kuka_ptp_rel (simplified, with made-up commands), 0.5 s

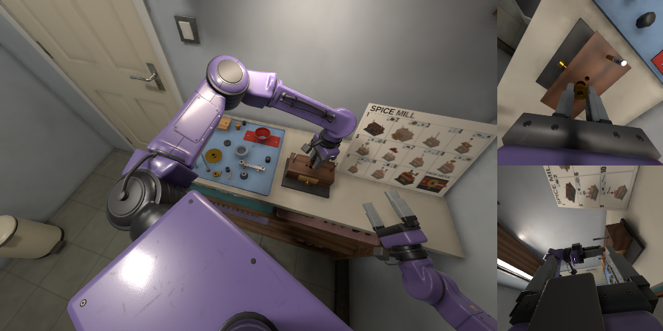R joints 102 72 39 124 96 -41 -93, 490 -147 179, 67 74 0, 0 0 -100, 94. L joints 106 19 59 82 -47 -81 41, 547 73 112, 0 0 -100, 60 80 0, 25. Torso joints 809. Base. Head 40 58. Camera 104 44 661, 41 34 -85, 64 -77 0

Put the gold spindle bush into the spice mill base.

R: PTP_REL {A1 0.00, A2 -0.01, A3 -0.01, A4 -0.07, A5 -0.08, A6 -0.02, A7 0.14}
L: PTP_REL {A1 -0.26, A2 -0.25, A3 -0.11, A4 -0.32, A5 -0.12, A6 0.22, A7 -0.13}
L: GRIP(0.4)
